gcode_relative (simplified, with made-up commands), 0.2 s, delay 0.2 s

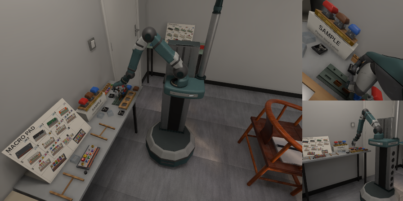R 85 -519 828, 6 -6 -100, -7 -100 6, 7, tips 18 31 106, 18 63 108, 7 43 74. Base. Camera 1105 -23 1691, -74 -14 -65, -19 98 1

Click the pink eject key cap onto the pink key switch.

G91 G1 X-10.9 Y-18.3 Z-3.1 A-0.1 B0.7 C-0.5 S8.1
M100 (base) 0.3 0.0 0.0
